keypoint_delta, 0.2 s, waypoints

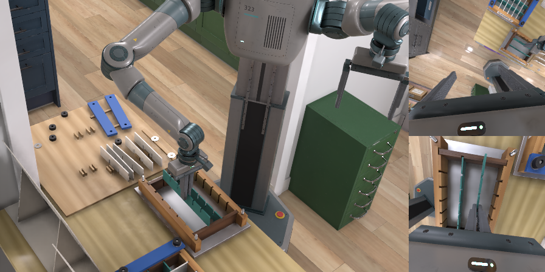R 34 1368 1298, 0 100 0, -80 0 -60, 4. L 488 867 1170, 0 100 0, -96 0 28, 128. Base. Camera 2320, 5 65 76, 100 -7 0

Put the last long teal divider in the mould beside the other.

R499501500496500497503500503 L500500500500500501500500501 B500500500
